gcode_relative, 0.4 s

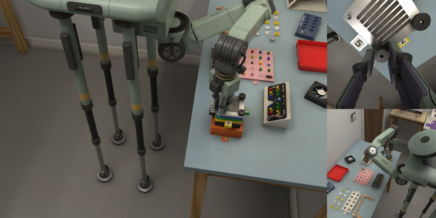R 452 -306 139, 0 0 -100, 78 -63 0, 22. Base. Camera 443 -1081 1025, -15 63 -77, 97 22 0

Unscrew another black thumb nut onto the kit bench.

G91 G1 X0.1 Y-0.2 Z8.5 A0.0 B0.0 C-0.8 S16.4
